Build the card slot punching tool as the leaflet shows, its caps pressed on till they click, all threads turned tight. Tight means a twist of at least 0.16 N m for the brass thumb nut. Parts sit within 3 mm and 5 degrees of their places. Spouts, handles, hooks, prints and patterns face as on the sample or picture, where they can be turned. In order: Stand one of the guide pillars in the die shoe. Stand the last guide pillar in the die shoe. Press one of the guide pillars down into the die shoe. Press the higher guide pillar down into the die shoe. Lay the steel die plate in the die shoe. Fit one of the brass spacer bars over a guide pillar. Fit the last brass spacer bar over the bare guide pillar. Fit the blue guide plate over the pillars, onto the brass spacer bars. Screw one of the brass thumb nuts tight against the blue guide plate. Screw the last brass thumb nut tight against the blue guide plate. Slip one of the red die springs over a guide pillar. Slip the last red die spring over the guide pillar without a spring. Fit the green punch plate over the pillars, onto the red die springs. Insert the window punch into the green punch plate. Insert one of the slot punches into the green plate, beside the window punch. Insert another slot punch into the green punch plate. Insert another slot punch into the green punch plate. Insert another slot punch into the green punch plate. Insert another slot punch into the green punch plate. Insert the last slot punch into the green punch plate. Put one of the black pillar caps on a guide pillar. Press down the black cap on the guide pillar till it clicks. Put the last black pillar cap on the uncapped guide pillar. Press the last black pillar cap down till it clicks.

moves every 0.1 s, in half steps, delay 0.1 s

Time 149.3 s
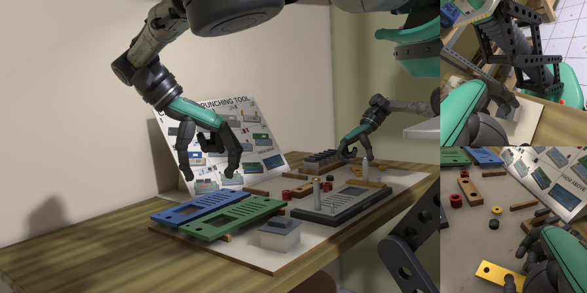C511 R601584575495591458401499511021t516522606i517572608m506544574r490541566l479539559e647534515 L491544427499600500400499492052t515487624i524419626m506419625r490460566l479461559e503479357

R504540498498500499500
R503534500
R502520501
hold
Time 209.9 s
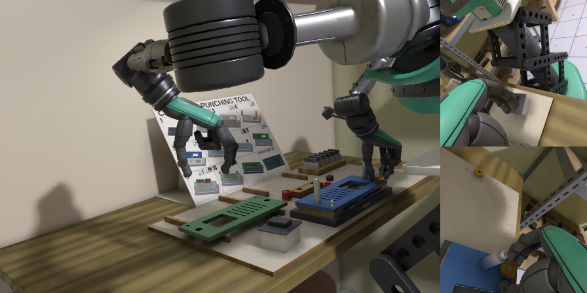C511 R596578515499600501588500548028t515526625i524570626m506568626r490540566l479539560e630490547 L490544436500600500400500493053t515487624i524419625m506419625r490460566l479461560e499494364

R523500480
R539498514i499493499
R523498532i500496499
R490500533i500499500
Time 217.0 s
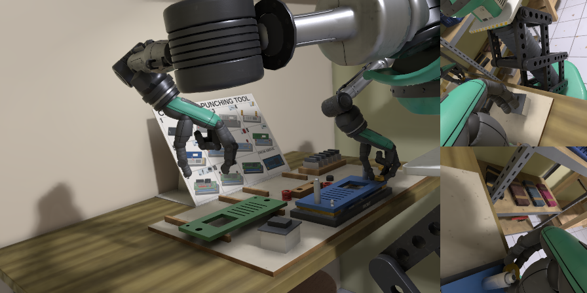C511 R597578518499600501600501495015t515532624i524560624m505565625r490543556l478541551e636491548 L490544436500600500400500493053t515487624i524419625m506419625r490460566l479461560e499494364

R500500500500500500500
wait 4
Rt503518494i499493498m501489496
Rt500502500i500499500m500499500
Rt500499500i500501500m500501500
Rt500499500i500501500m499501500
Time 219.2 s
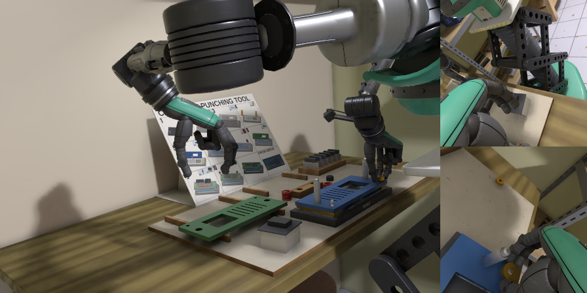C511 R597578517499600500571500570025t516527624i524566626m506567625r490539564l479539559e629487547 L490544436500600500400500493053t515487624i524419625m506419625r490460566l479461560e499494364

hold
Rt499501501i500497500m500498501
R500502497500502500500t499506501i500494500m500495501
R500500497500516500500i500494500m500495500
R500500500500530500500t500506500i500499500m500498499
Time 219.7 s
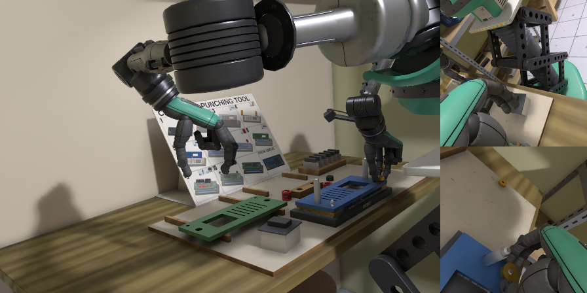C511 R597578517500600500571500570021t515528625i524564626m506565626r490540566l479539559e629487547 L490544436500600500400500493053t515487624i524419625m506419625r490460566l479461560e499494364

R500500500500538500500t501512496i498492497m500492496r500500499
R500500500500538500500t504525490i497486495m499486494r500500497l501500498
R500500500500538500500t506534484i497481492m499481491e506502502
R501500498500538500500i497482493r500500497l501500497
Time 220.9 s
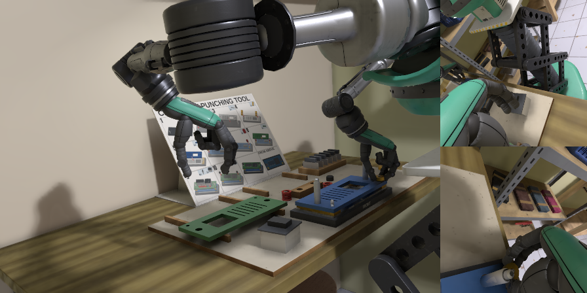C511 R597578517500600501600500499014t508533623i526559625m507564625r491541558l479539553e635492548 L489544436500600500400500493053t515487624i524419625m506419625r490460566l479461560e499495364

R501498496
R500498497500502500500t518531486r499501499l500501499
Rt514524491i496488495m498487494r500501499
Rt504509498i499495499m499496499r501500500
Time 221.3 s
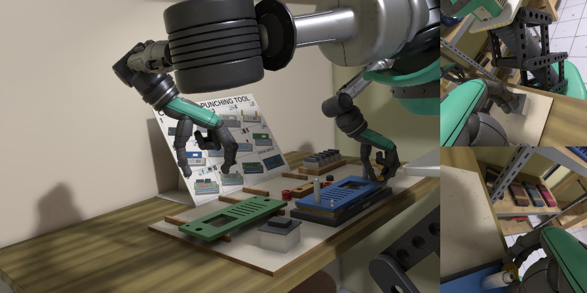C511 R597578517500600500600500495015t509532623i525561625m507563625r490541557l478540552e636492548 L490544436500600500400500493053t515487624i524419625m506419625r490460566l479461560e499495364

Rt498500500i500499500m500501501r500499501l500499501
Rt499499500i501500500m501502501
Rt500498500i500501500m501502500
Rt501498499i500502499m501503499
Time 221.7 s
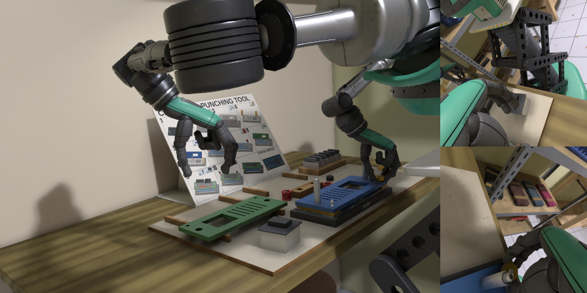C511 R597578517499600500600501494019t507530624i526563626m507565626r490541557l478540552e636492548 L490544436500600500400500493053t515487624i524419625m506419625r490460566l479461560e499495364

Rt501496499i500503499m500504499
Ri500503499
Rt500498500i500502500m500501500
Rt503499501i499501500m500498500r500500502l501499502
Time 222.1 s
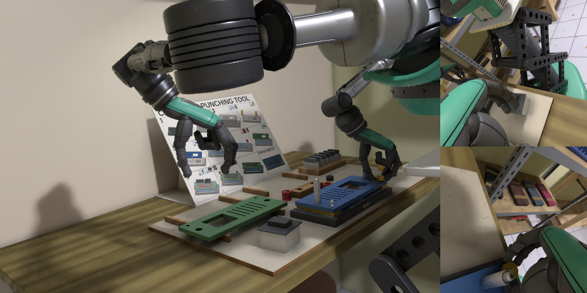C511 R597578517499600500600501494026t508527623i526566625m507569625r490541557l478540552e636492548 L490544436500600500400500493053t515487624i524419625m506419625r490460566l479461560e499495364

Rt505500501i498501500r500500506l501498503
Rt505500501m499498500l501500505
Ri499500501r500499503l500500504
Rt502501501r500500502l501500502
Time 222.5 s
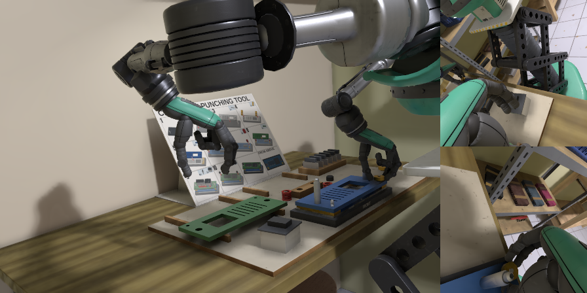C511 R597578517499600500600501494026t513526624i524567625m507567625r490541563l479539557e636492548 L490544436500600500400500493053t515487624i524419625m506419625r490460566l479461560e499495364

Rr500500502l500500502
R501490498t501497500i500504500m500504500r500500502
R501472498t501496500r500500502
R500448503e516472502
R501422508500504500500e526456502
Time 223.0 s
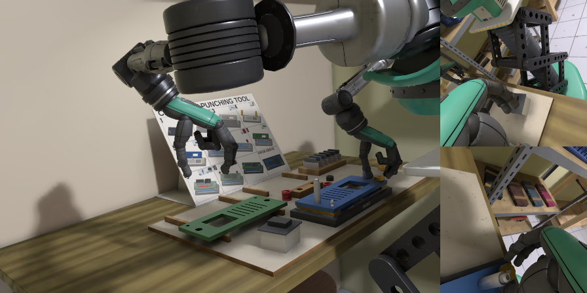C511 R597576517499600500600501494030t515524624i524570626m506570625r490540565l478539559e637491548 L490544436500600500400500493053t515487624i524419625m506419625r490460566l479461560e499495364

R509424524500512500500
R523452550500524500500
R530486570500534500500
R532512577500538497500
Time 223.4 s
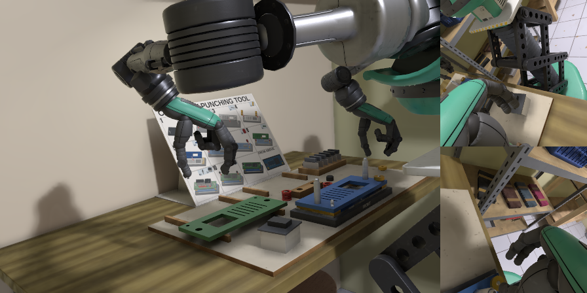C511 R599562522499600500599501485033t515523624i524571626m506571625r490540566l478539559e646484548 L489544436500600500400500493053t515487624i524419625m506419625r490460566l479461560e499494364

R534526575500538497500
R532530574500536500500
R532528574502536501500
R532528574503538500500e526506495
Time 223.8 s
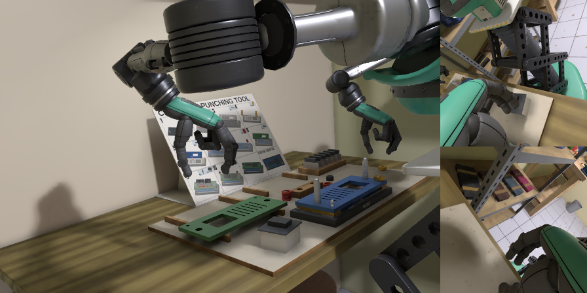C511 R607567540499600500590500456033t515523624i524571626m506571625r490540566l478539559e659487547 L490544436500600500400500493053t515487624i524419625m506419625r490460566l479461560e499494364

R531528576501538498500e515504496
R531528576500536500500e512508497
R534526575502536501500e510508497
R534528575502536501500
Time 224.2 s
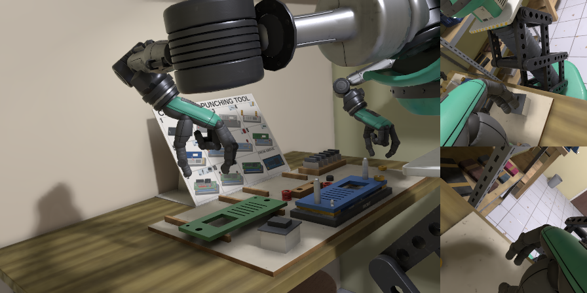C511 R613572554500600500576500435033t515523624i524571626m506571625r490540566l478539559e661488546 L490544436500600500400500493053t515487624i524419625m506419625r490460566l479461560e499494364

R530526573502536501500
R528526569501534498500
R524520558501528498500
R517514540502520501500
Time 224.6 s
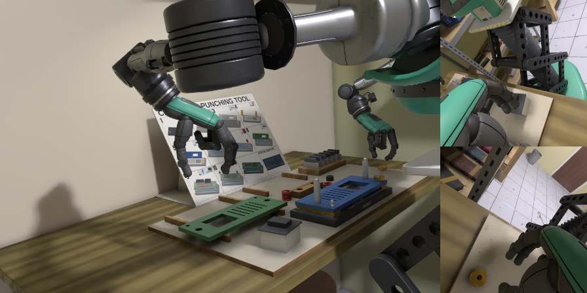C511 R619578570500600500556500417033t515523624i524571626m506571625r490540566l478539559e661491546 L490544436500600500400500493053t515487624i524419625m506419625r490460566l479461560e499494364

R510508523502512501500
hold
hold
R500500500
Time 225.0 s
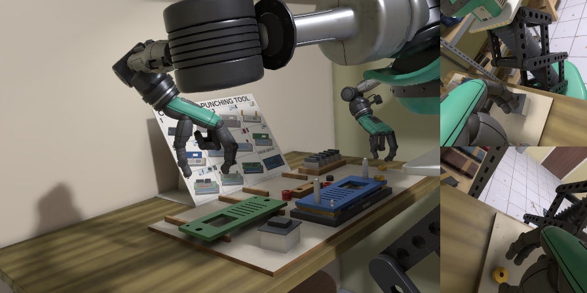C511 R622580576499600500548500412033t515523624i524571626m506571625r490540566l478539559e659493547 L490544436500600500400500493053t515487624i524419625m506419625r490460566l479461560e499494364

hold
R500500500
R498508499
R498522499
R498532499
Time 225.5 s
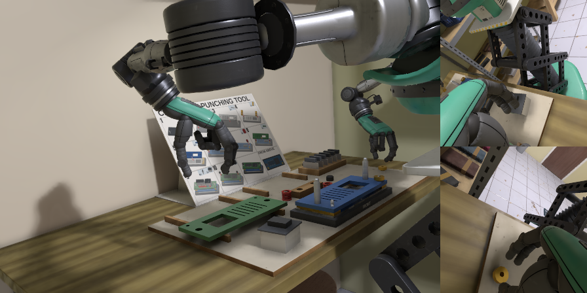C511 R622581576499600500548501412033t515523624i524571626m506571625r490540566l478539559e659493547 L490544436500600500400500493053t515487624i524419625m506419625r490460566l479461560e499494364

R500534500
R500526500
hold
hold
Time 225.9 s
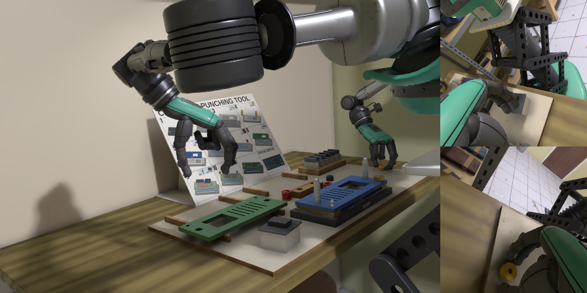C511 R622587576500600500548500412033t515523624i524571626m506571625r490540566l478539559e656496547 L490544436500600500400500493053t515487624i524419625m506419625r490460566l479461560e499494364

Rt500504500i499496500m500497500
Rt500509500i499491500m500492500
Rt500506500i500494500m500490500
Rt500505500i500494500m500495500
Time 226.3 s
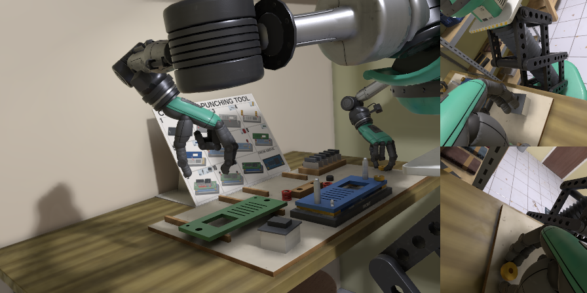C511 R622588576499600500548501412026t515527624i524567626m506567625r490540566l478539559e656496547 L490544436500600500400500493053t515487624i524419625m506419625r490460566l479461560e499494364

Rt500502499i500498499m500500499
Rt501508498i499496499m500499499r500500499l501500499
Rt501512497i499495498m500496498r500500497l501500497
Rt501512497i499494498
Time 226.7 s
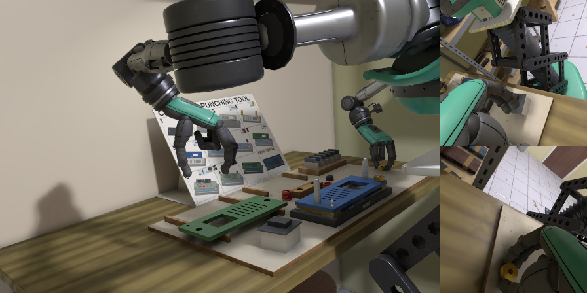C511 R622588576499600500548501412020t515529624i524564626m506564625r490540566l478539559e656496547 L490544436500600500400500493053t515487624i524419625m506419625r490460566l479461560e499494364

Ri499493498m500494498r500500497
Rt501512497i499492498r500500497l501501497
hold
Rr500500497
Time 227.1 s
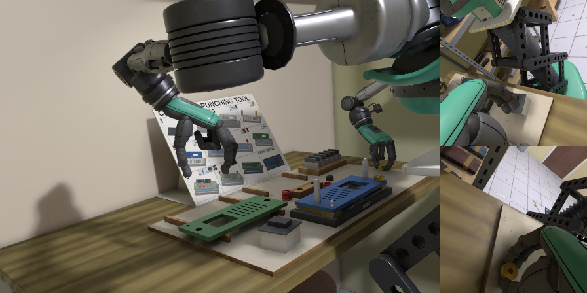C511 R622588576499600500548501412019t515530624i524564625m507563625r490540562l479539556e656496547 L490544436500600500400500493053t515487624i524419625m506419625r490460566l479461560e499494364

Rt501513496r500501497l500500498
R500496500l500500498
R500480500r500501498e504486501
R500460500e513476500
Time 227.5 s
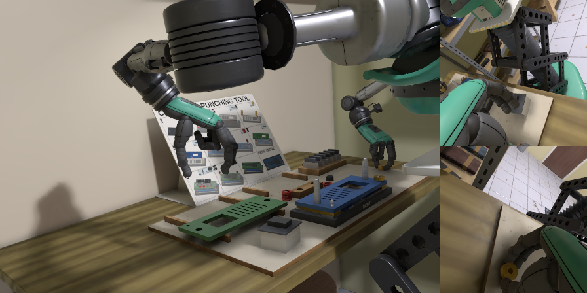C511 R622587576499600500548501412018t515530624i524563626m507563625r490541558l479540552e656496547 L490544436500600500400500493053t515487624i524419625m506419625r490460566l479461560e499494364

R500430497r499501498l500501499
R496408492500498500500
R482408471500486500500
R465426446498476499500t502513497r500502499l500501499
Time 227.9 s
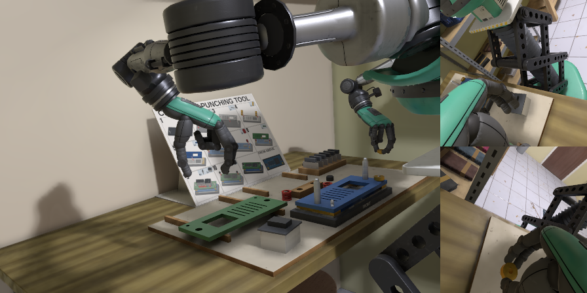C511 R620569573499600501551501414018t515530624i524563626m507563625r490542556l479541551e663489546 L490544436500600500400500493053t515487624i524419625m506419625r490460566l479461560e499494364

R451454428498468499500e500480500
R446478419500464497500e485484504
R444490415498462499500e472488507
R444492415498462499500
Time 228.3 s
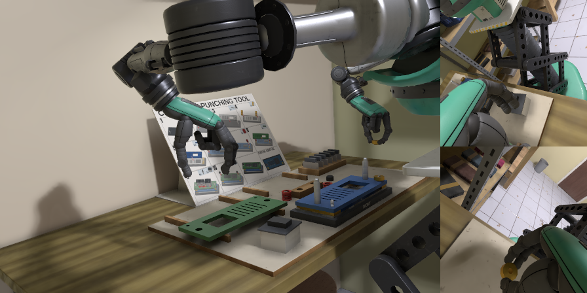C511 R609562557500600501572501430018t515530624i524563626m507563625r490543556l478542551e661486546 L489544436500600500400500493053t515487624i524419625m506419625r490460566l479461560e499494364

R445494416500462500500
R445492416499462502500
R444492415497462500500e437492508
R444492415497462500500e428492506
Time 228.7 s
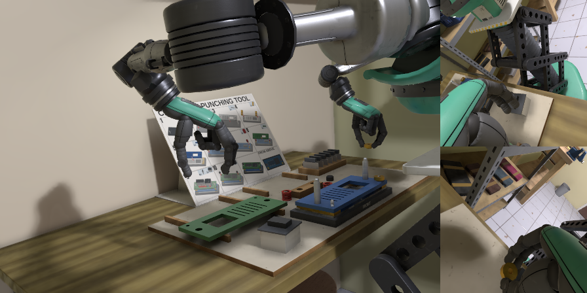C511 R597561539500600501588500453018t515530624i524563626m507563625r490543556l478542551e650485548 L490544436500600500400500493053t515487624i524419625m506419625r490460566l479461560e499494364

R444490418500462500500e423492502
R444492418500462500500e421496498
R444490415499462502500e416494492
R446492415497462500500e411496486
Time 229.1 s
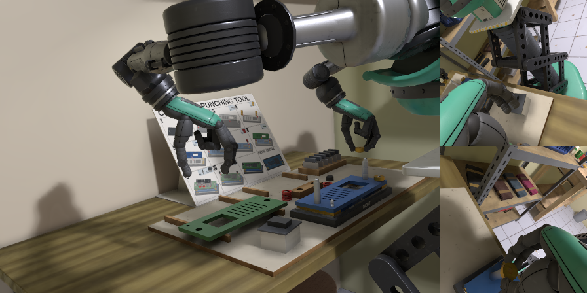C511 R587560523500600501597500476018t515530624i524563626m507563625r490543556l478542551e637483548 L489544436500600500400500493053t515487624i524419625m506419625r490460566l479461560e499495364

R445492416499462502500e408498479
R444494418500462500500e404500471
R442492417500462500500e403500462
R445492416500462500500e406502455
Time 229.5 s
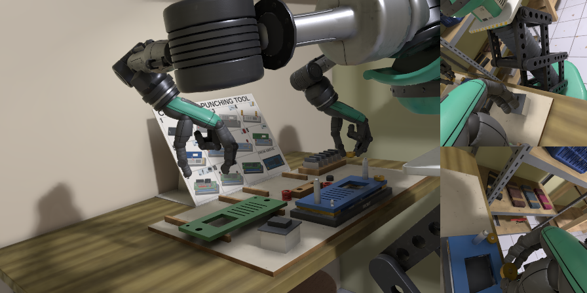C511 R575558505500600501600500505018t515530624i524563626m507563625r490543556l478542551e617483544 L490544436500600500400500493053t515487624i524419625m506419625r490460566l479461560e499494364

R445490416499462502500e413502450
R445492416499462502500e416504442
R445502416499462502500e418508433
R447516420500462500500e424514428
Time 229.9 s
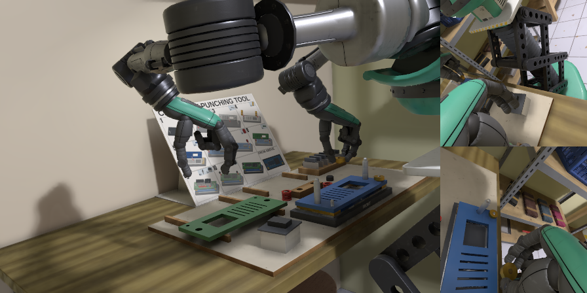C511 R563557487500600501595500532018t515530624i524563626m507563625r490543556l478542551e597484533 L490544436500600500400500493053t515487624i524419625m506419625r490460566l479461560e499494364

R462548441500472500500e446534445
R478574466499484502500e471566466
R492570487e494576488
R498548499499498502500e505560496
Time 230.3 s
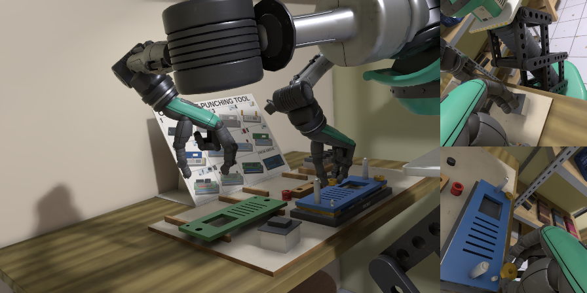C511 R556568476500600500587500549018t515530624i524563626m507563625r490543556l478542551e585491520 L489544436500600500400500493053t515487624i524419625m506419625r490460566l479461560e499494364

R500524503e507532500
hold
hold
hold
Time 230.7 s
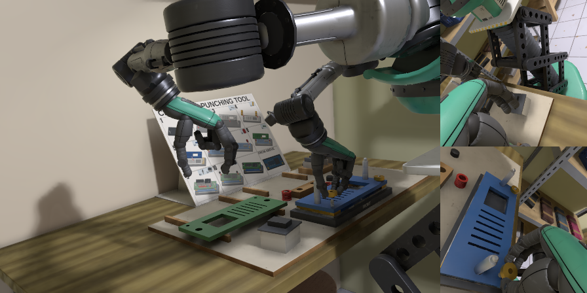C511 R555572476500600500587500549018t515530624i524563626m507563625r490543556l478542551e586500520 L490544436500600500400500493053t515487624i524419625m506419625r490460566l479461560e499494364

R502500501
R503500500500500503500
R501500498502500504500e503514502
R501504498e504520501
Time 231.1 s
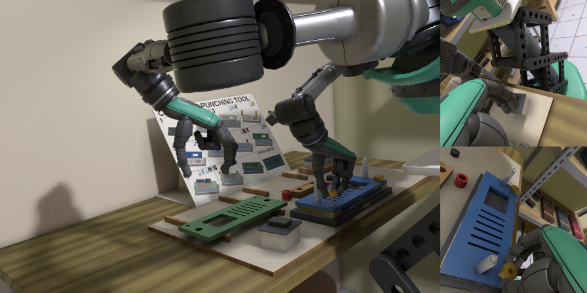C511 R556573476498600501587501549018t515530624i524563626m507563625r490543556l478542551e586500520 L490544436500600500400500493053t515487624i524419625m506419625r490460566l479461560e499494364

R501510498e503518500
R500510500e501512498
R500512500e503512500
R500510500e501512496
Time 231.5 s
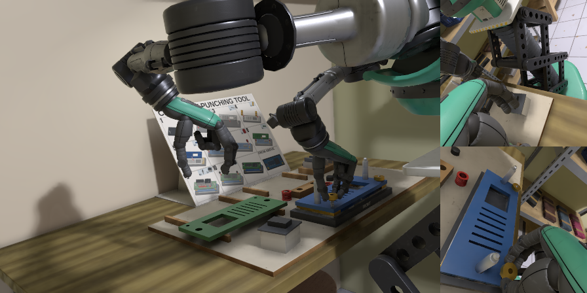C511 R556575476498600501587501549018t515530624i524563626m507563625r490543556l478542551e587503520 L490544436500600500400500493053t515487624i524419625m506419625r490460566l479461560e499495364

R501512498e501506498
R501512498e500504497
R500508500
hold
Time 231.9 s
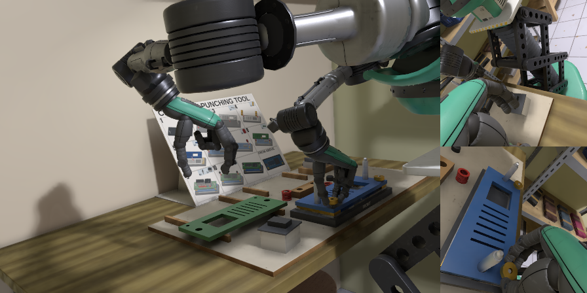C511 R556577476498600501587501549018t515530624i524564626m507563625r490543556l478542551e587505520 L490544436500600500400500493053t515487624i524419625m506419625r490460566l479461560e499494364

hold
R500500500
hold
hold
R500500500
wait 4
Rt502510497i499494498m499497499
Rt501503499i500498499m500499499
Rt500499500i500501500m500501500
Rt500499500i500501500
Rt500498500i500502500m500502500
Rt500498500i500502500m500503500
Rt500497500i500503500m500503500
